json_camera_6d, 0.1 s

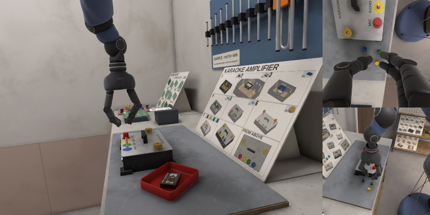R -140 45 739, 7 99 16, -98 10 -19, 17, tips 0 -21 176, 15 19 178, -15 19 178. Base. Camera 252, -7 -98 -16
{"arm": {"position": [-0.140, 0.045, 0.739], "rotation": [0.204, 0.137, -0.969, -0.976, 0.103, -0.190], "gripper": 0.017, "thumb": [0.000, -0.021, 0.176], "index": [0.015, 0.019, 0.178], "middle": [-0.015, 0.019, 0.178]}, "base": [0.000, 0.000, 0.000]}

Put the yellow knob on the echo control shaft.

{"arm": {"position": [-0.148, 0.056, 0.773], "rotation": [0.204, 0.146, -0.968, -0.976, 0.106, -0.190], "gripper": 0.017, "thumb": [0.000, -0.022, 0.177], "index": [0.015, 0.019, 0.178], "middle": [-0.015, 0.019, 0.178]}, "base": [0.000, 0.000, 0.000]}
